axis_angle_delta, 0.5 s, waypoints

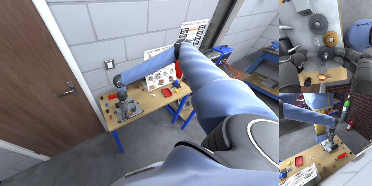R 632 -147 37, 1 0 -100, -97 25 -1, 46, tips 0 -35 158, 15 33 160, -15 34 160. Base. Camera 130 -41 814, 62 -31 -72, -44 -90 0

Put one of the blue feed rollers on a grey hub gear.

position: 1.8 1.4 4.0; rotation: -0.86 0.46 0.19 0.6; gripper: 4.0; thumb: 0.0 0.3 0.0; index: 0.0 -0.4 0.0; middle: 0.0 -0.4 -0.1
base: 0.0 0.1 0.0
